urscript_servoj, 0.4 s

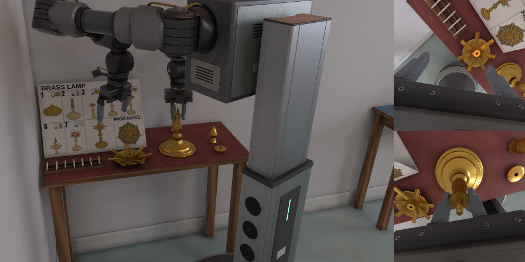R joints 79 9 -110 96 -70 -12 27, 449 -70 854, 0 0 -100, -49 -87 0, 33. L joints 93 32 -115 125 -72 -25 14, 456 234 943, 24 4 -97, 22 -98 1, 110. Torso joints 817. Base. Camera -707 910 1496, 66 -62 -42, -67 -74 4
servoj([1.3870, 0.1486, -1.9113, 1.6729, -1.2253, -0.2179, 0.4627]) # right
rq_move(178) # right
servoj([1.6287, 0.5658, -2.0074, 2.1828, -1.2508, -0.4334, 0.2395]) # left
rq_move(0) # left
set_torso([0.817])
set_base([0.000, 0.000, 0.0000])

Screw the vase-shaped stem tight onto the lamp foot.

servoj([1.3781, 0.1546, -1.8981, 1.6773, -1.2338, -0.2262, 1.4758]) # right
rq_move(254) # right
servoj([1.6296, 0.5663, -2.0070, 2.1848, -1.2517, -0.4331, 0.2409]) # left
set_base([0.000, 0.000, 0.0002])
